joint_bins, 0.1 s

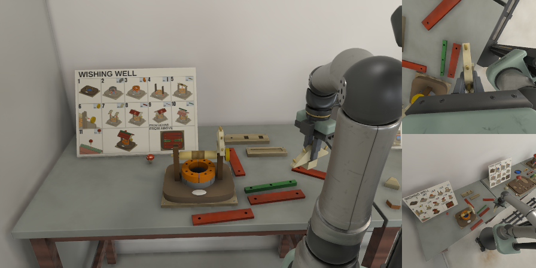R joints 84 -18 12 130 4 67 49, 139 -252 1116, 0 -1 -100, -84 54 0, 15. Torso joints 519. Camera 71 585 1611, 40 -78 -48, -89 -45 -1

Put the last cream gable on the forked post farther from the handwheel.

123 123 132 121 130 139 128 14 128
